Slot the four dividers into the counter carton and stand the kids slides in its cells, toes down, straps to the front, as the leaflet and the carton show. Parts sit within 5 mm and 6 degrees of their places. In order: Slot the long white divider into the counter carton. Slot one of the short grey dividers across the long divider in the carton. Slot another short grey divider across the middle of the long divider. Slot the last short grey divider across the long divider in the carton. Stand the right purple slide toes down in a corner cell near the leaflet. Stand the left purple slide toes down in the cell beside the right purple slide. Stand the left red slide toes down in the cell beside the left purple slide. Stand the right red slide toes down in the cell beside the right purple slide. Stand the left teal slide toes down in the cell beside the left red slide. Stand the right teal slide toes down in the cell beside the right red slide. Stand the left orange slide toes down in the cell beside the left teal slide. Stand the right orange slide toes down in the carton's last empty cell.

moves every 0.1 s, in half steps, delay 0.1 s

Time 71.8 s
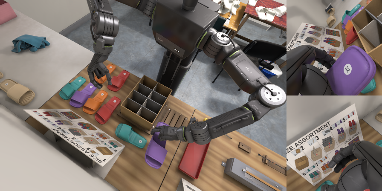C559 R476615322544568441415553498030t513518605i520561605m505561605r492534556l482533551e459574422 L537671297477597496595521478069t513501605i520420605m506419605r492467549l482467544e634612320

R560462432492538475500 L454404528525458525500
R550468444493530480500 L448408518525458525500
R533478465495520486500 L440412510525458525500e487472495
L434414502525456525500
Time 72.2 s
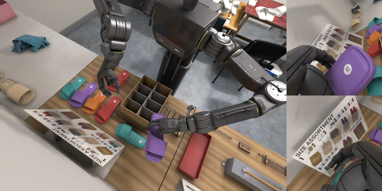C559 R484610312541561432423563510030t513518605i520561605m505561605r492534556l482533551e466572413 L529657300465594503594534504069t513501605i519420605m506419605r492466548l482466543e636609320

L428418499523456524500
L427420495523456524500
L425420494523458526500
L426420492524458526500
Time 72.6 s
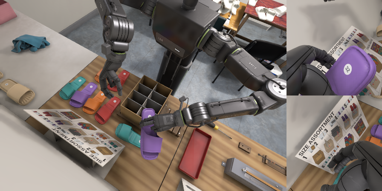C559 R485610311540560431424564512030t513518605i520561605m505561605r492534556l482533551e467572412 L518645299454589504585543530069t513501605i519420605m506419605r492466548l482466543e630604318

L426420490524458526500
L424420490524456526500
L423418488523454526500
L425420488523456526500e433512478
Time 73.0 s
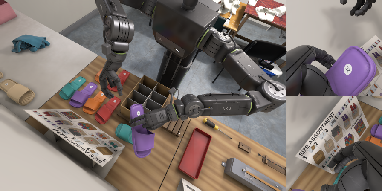C559 R485610311540560431424564512030t513518605i520561605m505561605r492534556l482533551e467572412 L506633297442581504570547553069t513501605i519420605m506419605r492466548l482466543e623605315

L433428488519460523500e432502482
L447440491516468518500e440498485
L464460495511478513500
hold
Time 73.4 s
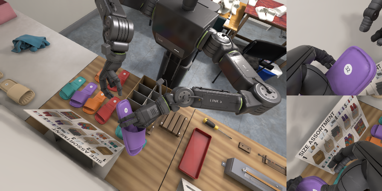C559 R485610311540560431424564511030t513518605i520561605m505561605r492534556l482533551e467572412 L496623295434575500554548569069t513501605i519420605m506419605r492466548l482466543e614605312

hold
hold
hold
hold
hold
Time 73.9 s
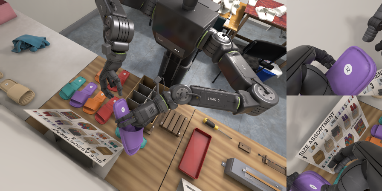C559 R485610311540560431424564511030t513518605i520561605m505561605r492534556l482533551e467572412 L495622295432574499551548571069t513501605i519420605m506419605r492466548l482466543e613605312

hold
R497498505 L499498506
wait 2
R499500506
hold
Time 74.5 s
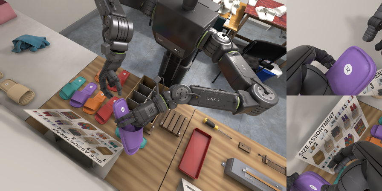C559 R485610311540560431424564511030t513518605i520561605m505561605r492534556l482533551e467572412 L495622295432574499551548571069t513501605i519420605m506419605r492466548l482466543e613605312

hold
hold
R513506489503504505500
R523516473506508510500t500504500i500498500m500498500
R530528460508508510500t500506500i500496500m500496500
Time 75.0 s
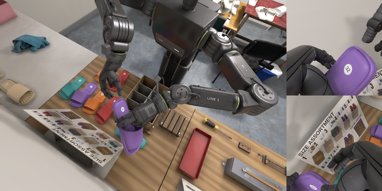C559 R486611310538561431423563513029t513518605i520560605m505560605r492534556l482533551e469572410 L495622295432574499551548571069t513501605i519420605m506419605r492466548l482466543e613605312

R531536456i500496500m500496500 Lt499483500i501508501m499509500r500499499l500499500
R522530468t500505500i500496500m500496500
Rt500504500i500496500m500496500
Rt500505500i500496500m500496500 L499498506
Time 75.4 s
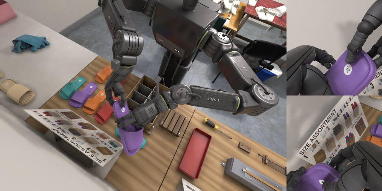C559 R489616303535565432422560517017t513525605i520555605m505555605r492534556l482533551e474575403 L495622295432574499551548571069t512501604i520420606m505419605r492465547l482465543e613605312

Rt500505500i500496500m500496500
Rt500505500i500496500m500496500
Rt500505499i500496500m500496500
Rt500500499m501500500 Lt502483501i499507501r499499500
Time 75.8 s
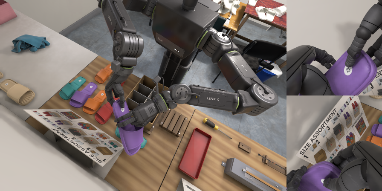C559 R489616303535564432422560517010t513529605i520551605m505551605r492534556l482533551e475575403 L495622295432574499551548571069t511501604i520420606m505419605r492465547l482465543e613605312

Rt500507498m500498499r500500499l500500499 Lt501487501i499506501m500507500
Rt501513496i499496498m500496498r500500497l500500498 Lt500496500i500502500m500502500r500500499
Rt501517494i499494497m499494497 Lt499500500i501500500m500499500r501501500
Rl501500498 Lt500501500i501499500m500498500
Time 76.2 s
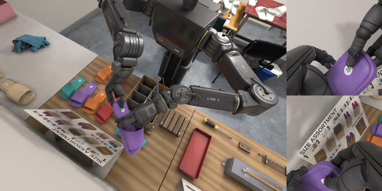C559 R490616303535564432422560517008t513530604i520551605m505551605r492534553l482533549e475575403 L495622295432574499551548571071t512502604i520420605m505418605r492465547l482465543e613605312

Ri499493498m499493497r500500498l501500498 Lt500501500i500498500m500498500
Rm500493497r500500498 Lt500502500i500497500m500498500
Rr500500498l500500498 Lt500506500i500495500m500495500r500500501l500501501
Lt500507499i500495499m500495500r499500503l500501503
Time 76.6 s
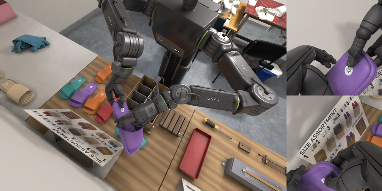C559 R490616303535564432422560517007t513531604i520551605m505551605r492534551l482533547e475575403 L495622295432574499551548571079t512506604i521415605m505415605r492465547l482465543e613605312

Rr500500498l500500498 Lt501504499i500496499m500496500r499501503
Lr500501505l500501505
Lt501500500i500497499
Rt502514495i498492497r500501498l500501498 Lr500500503l501501503
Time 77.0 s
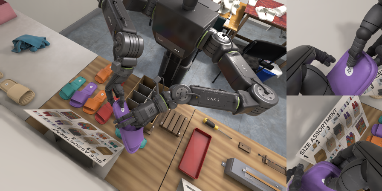C559 R490616303535564432422560517007t513531604i520551605m506551605r492534549l482533545e475575403 L495622295432574499551548571081t512510603i520412605m506411605r492466553l482467548e613605312

hold
Lr500500502
Ll500500501
Rr499501499l500501499
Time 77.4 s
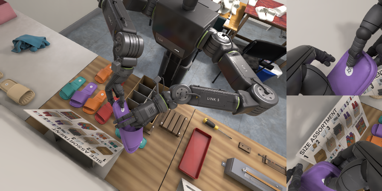C559 R490616303535564432422560517007t513530604i519551605m505550604r491535547l482535543e475575403 L495622295432574499551548571081t513510603i520411605m506411605r492466555l482468550e613605312

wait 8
L503494503
L524474504
R499500504 L549450503499500498500
R489510512501494504500 L577438504498504493500
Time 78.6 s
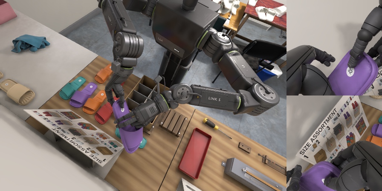C559 R489616303535564432422560517007t513530604i519551605m505550604r491535547l482535542e475575403 L498619295432574499551548571081t513510603i520411605m506411605r492466555l482468550e615604313

R482520522502486509500e483502512 L594442504497508487500
R486522532504476515500 L587470505496512483500
R495516538507468522500 L565498503496512481500
R505512540510462525500 L538512503496510483500
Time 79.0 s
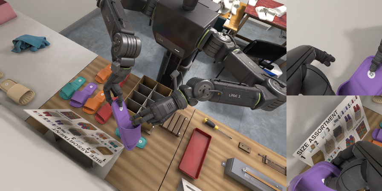C559 R488619307537568437417554510007t513530604i519551605m505550604r491535547l482535542e472574405 L511614295438579500558545568081t513510603i520411605m506411605r492466555l482468550e626601317

R511510540510458527500 L518512502498506489500
R515508541512456528500
R517508541512456528500
R517506541512456528500
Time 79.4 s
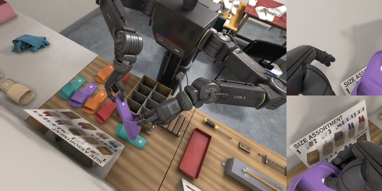C559 R490621313539577450409541493007t513530604i519551605m505550604r491535547l482535542e470573409 L513616295442581502562543566081t513510603i520411605m506411605r492466555l482468550e628601317

R517506539510456527500e496486516
R515506539510456527500 L501498504
R515506539510456527500
R518508537512456528500
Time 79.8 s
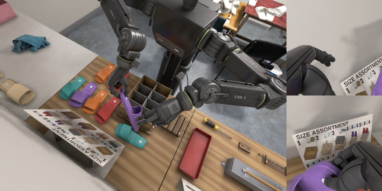C559 R492623319537585463408528473007t513530604i519551605m505550604r491535547l482535542e469570412 L514616295442581502562543566081t513510603i520411605m506411605r492466555l482468550e628601317

R518508537511456529500
R518508537511456529500
R517508539512456528500
R517508539512456528500
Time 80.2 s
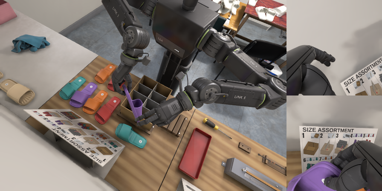C559 R495624325530592476413516453007t513530604i519551605m505550604r491535547l482535542e468569414 L514615295442581502562543566081t513510603i520411605m506411605r492466555l482468550e628601317

R517508539512456528500
R519508540512456528500e501486513
R519508540510456527500
R519508542510456527500
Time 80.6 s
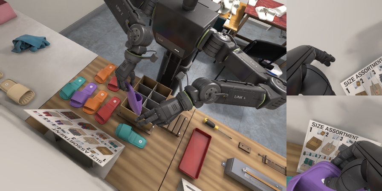C559 R497626331520597488425507434007t513530604i519551605m505550604r491535547l482535542e468567416 L514615295442581502562543566081t513510603i520411605m506411605r492466555l482468550e628601317

R519510542512456528500
R518510544512456528500
R519516542512458528500
R515534530507468520500t500514495i500493498m499494498r500501500
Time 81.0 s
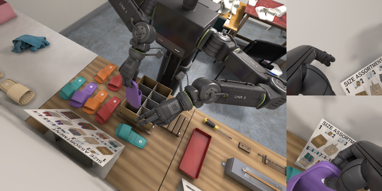C559 R500628337507600497442502419007t513530604i519551605m505550604r491535547l482535542e468565418 L514615295442581502562543566081t513510603i520411605m506411605r492466555l482468550e628601317

R508548518505478514500e500510490
R504542509
R501526504
hold
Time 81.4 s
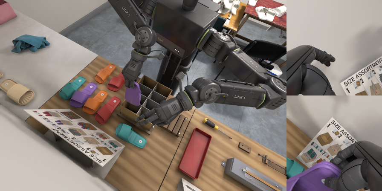C559 R501634339501600500449500414007t512531604i520550605m505551605r491536547l482535542e468566417 L514616295442581502562543566081t513510603i520411605m506411605r492466555l482468550e628601317

hold
hold
hold
R498526500499504504500
R495556497496506507500t502514495m500493497
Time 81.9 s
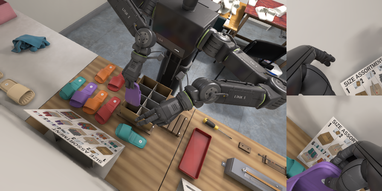C559 R501635339501600500449500414007t512531604i520550605m505551605r491536547l482535542e468567417 L514615295442581502562543566081t513510603i520411605m506411605r492466555l482468550e628601317

R495586495
R493602494
R493608494e482576456
R493608496e479586460
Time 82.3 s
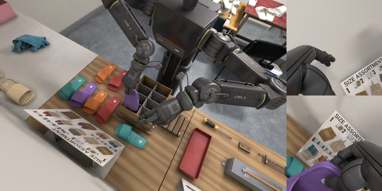C559 R500650337498600499447498415007t512531604i520550605m505551605r491536547l482535542e468574410 L514615295442581502562543566081t513510603i520411605m506411605r492466555l482468550e628601317

R490600498499502498500e470596470
R489592502497502495500e469590482
R489580502e474582488
R489568503497502495500e477572494
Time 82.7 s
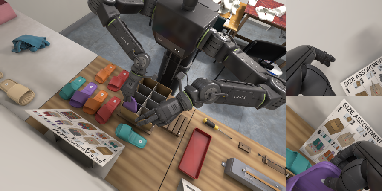C559 R498665336499600498447498415007t512531604i520550605m505551605r491536547l482535542e463588406 L514616295442581502562543566081t513510603i520411605m506411605r492466555l482468550e628601317

R491546502e482552500
hold
Rt503514495i498492497
hold
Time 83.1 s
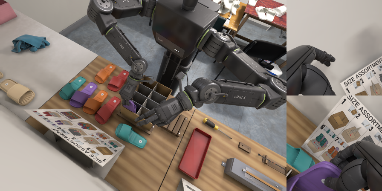C559 R497671336501600497446498416007t513531604i520550605m505551605r491536547l482535542e461594406 L514616295442581502562543566081t513510603i520411605m506411605r492466555l482468550e628601317

hold
hold
hold
R499500504497496497500
R501502506493494496500
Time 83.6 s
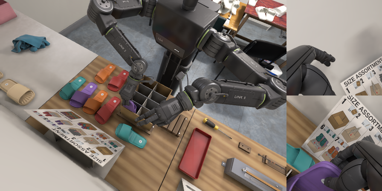C559 R497671336501600497446498416007t513531604i520550605m505551605r491536547l482535542e461594406 L514615295442581502562543566081t513510603i520411605m506411605r492466555l482468550e628601317

R501504506493494496500
R499506506495496497500
R499506504497498497500
R500506502
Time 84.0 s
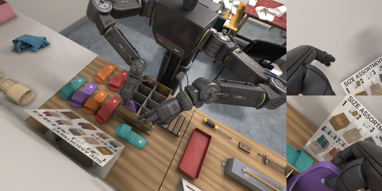C559 R497671337503600494449496414007t513530604i520550605m505551605r491536547l482535542e459595408 L514615295442581502562543566081t513510603i520411605m506411605r492466555l482468550e628601317

R500506502
hold
hold
hold
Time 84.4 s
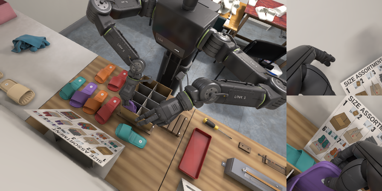C559 R497672336503600493449496414007t513530604i520550605m505550605r491536547l482535542e459596408 L514615295442581502562543566081t513510603i520411605m506411605r492466555l482468550e628601317

hold
Rt501507498i499496499m500497499
Rt499500500i500500501m500499500
Rt500499500i500501500m500501500
Rt500499500i500502500m500502500
Rt500498500m500503500
Rt500498500i500503500m500503500
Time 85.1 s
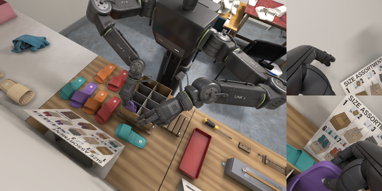C559 R497673336503600494449496414011t513528605i520552606m505552605r491536547l482535542e459596408 L514616295442581502562543566081t513510603i520411605m506411605r492466555l482468550e628601317

Rt500491500i500508500m500508500r500499503l500499503
Rt500491500l500499502
Rr500498506l501498505
Rr500500503l500500503
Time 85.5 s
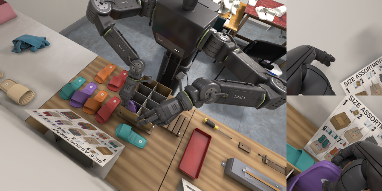C559 R497673336503600494449496414027t513520605i520560606m505560605r491535550l481534545e459596408 L514615295442581502562543566081t513510603i520411605m506411605r492466555l482468550e628601317

Rr500501503l500500503
Rr500500502
hold
Rl501500501
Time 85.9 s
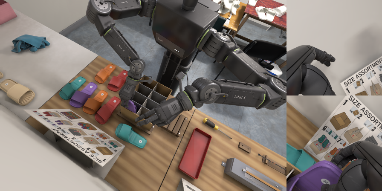C559 R497673336503600494449496414030t513518605i520561606m505561605r491535555l482534549e459596408 L514615295442581502562543566081t513510603i520411605m506411605r492466555l482468550e628601317

Rr500500501
hold
Rr500499501l500499501
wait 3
R501482504
R499452506
R491424510500496500500t500495500i500505500m500505500e493450527
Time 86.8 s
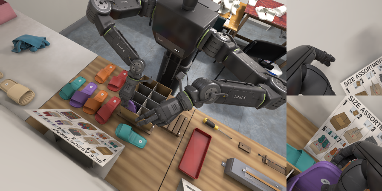C559 R497670336503600493449496414030t513518605i520561606m505561605r491534555l482533550e459595409 L514616295442581502562543566081t513510603i520411605m506411605r492466555l482468550e628601317

R478414515500488502500t500489500i500511500m500510500e485442546
R460428521499476504500t500485500i500515500m500515500
R445458524499464506500t500483500i500517500m500517500
R432488527498456508500t500484499i500512500m500516500
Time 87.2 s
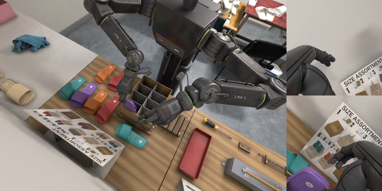C559 R492659339502600493458495410061t512503605i520577606m505576605r491534555l482533550e455588417 L514615295442581502562543566081t513510603i520411605m506411605r492466555l482468550e628601317

R426508527500452508500t500489499i500508500
R423516531500450508500i500505499e464504572
R424520533500448508500e469502571
R423522537498448508500e471508569
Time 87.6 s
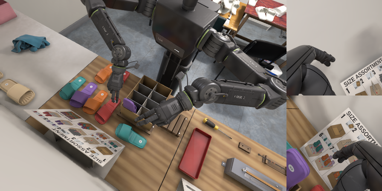C559 R481661343500600494483494402081t512492604i520586605m505586605r491534555l482533550e449588428 L514615295442581502562543566081t513510603i520411605m506411605r492466555l482468550e628601317

R422526541498448508500e471520569
R422530543498448508500e471530569
R423534547498448508500e474540566
R422536549498450510500e473556568
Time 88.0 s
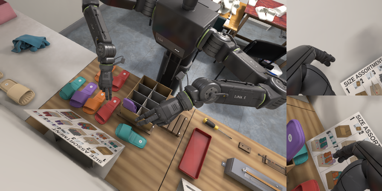C559 R469666349498600493511494401081t512492604i520586605m505586605r491534555l482533550e445592439 L514615295442581502562543566081t513510603i520411605m506411605r492466555l482468550e628601317

R424538552498450510500e475570570
R425540554498448510500
R424542558498448510500
R426546560498446508500
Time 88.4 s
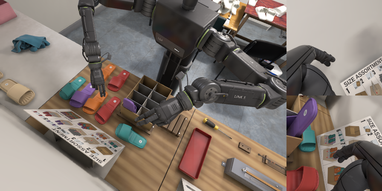C559 R457672357495600492537494407081t512492604i520587605m505586605r491534555l482533550e441603450 L514615295442581502562543566081t513510603i520411605m506411605r492466555l482468550e628601317

R427548563498446508500
R427550565498446508500
R426550567498448510500
R426550567498448510500
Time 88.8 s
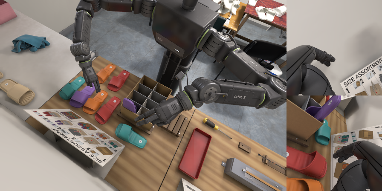C559 R445680366493599489562496422081t512492604i520587605m505586605r491534555l482533550e441613457 L513615295442581502562543566081t513510603i520411605m506411605r492466555l482468550e628601317

R426552567498448510500e502540507
R426558567498448508500e503536495
R429566565498450508500e504536484
R442574554498458508500
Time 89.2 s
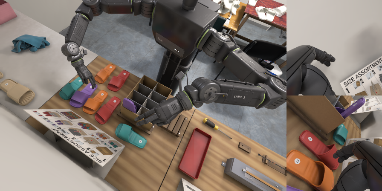C559 R433689376492599486581498441081t512492604i520587605m505586605r491534555l482533550e441620458 L513615295442581502562543566081t513510603i520411605m506411605r492466555l482468550e628601317

R462578536
R483566521501486504500
R494542509
R499520504
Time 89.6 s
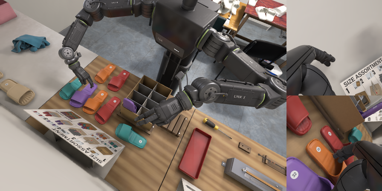C559 R428699380492599485587499451081t512492604i520587605m505586605r491534555l482533550e442625455 L513615295442581502562543566081t513510603i520411605m506411605r492466555l482468550e628601317

hold
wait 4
R502498500
R504498499
hold
